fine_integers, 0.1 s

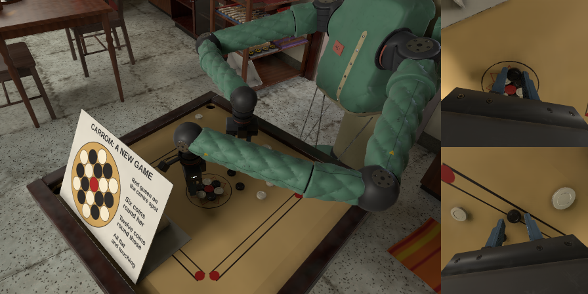R 655 119 27, 0 0 -100, -92 39 0, 42. L 886 245 31, 0 0 -100, -13 -99 0, 30. Base. Camera 1083 917 819, -30 -69 -66, -92 38 2
65466,11905,2674,17342,-26158,-17,4163,88618,24539,3126,31319,-2103,12,2964,0,0,0

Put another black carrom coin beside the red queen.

65464,11927,2682,17346,-26157,-23,4163,89255,24292,2830,31321,-2001,86,2264,7,14,-2
